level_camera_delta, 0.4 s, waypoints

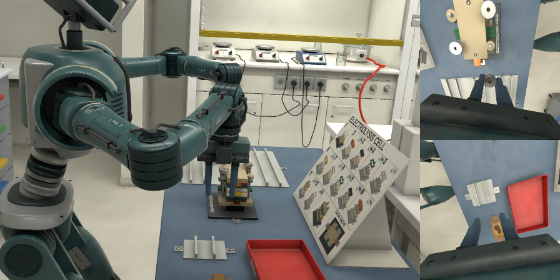R 47 448 1108, 0 100 0, 100 0 3, 42. L 65 464 1505, -1 100 1, -97 -1 25, 24. Base. Camera 619, 2 29 96, 100 -5 0

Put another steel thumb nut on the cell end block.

R500500500 L504505426499451500476 B500500500
